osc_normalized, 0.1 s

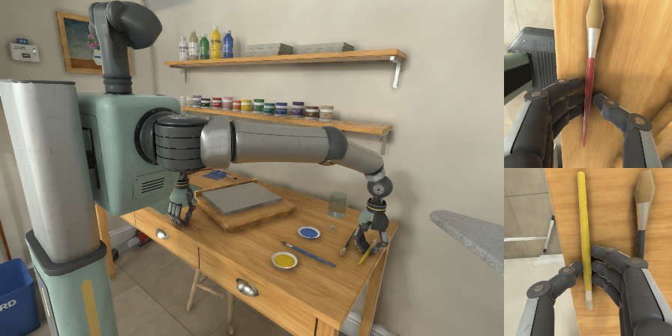R 639 -504 18, 0 -1 -100, -2 100 -1, 10, tips 0 -16 145, 23 13 146, 0 12 146, -23 11 147. L 315 138 18, 0 0 -100, 100 2 0, 15, tips 0 17 144, 23 -16 146, 0 -16 146, -23 -16 146. Base. Camera -246 -690 551, 73 61 -30, 65 -76 3

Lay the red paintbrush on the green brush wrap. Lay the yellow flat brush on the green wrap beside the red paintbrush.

[-0.006, 0.003, 0.032, 0.000, 0.000, 0.000, 1.00, 0.000, 0.000, 0.000, 0.000, 0.000, 0.000, 0.000, 0.000, 0.000, 0.000, 0.000, 0.000, 0.002, -0.005, 0.008, 0.000, 0.000, 0.000, 0.99, 0.000, 0.000, 0.000, 0.000, 0.000, 0.000, 0.000, 0.000, 0.000, 0.000, 0.000, 0.000, 0.000, 0.000, 0.000]
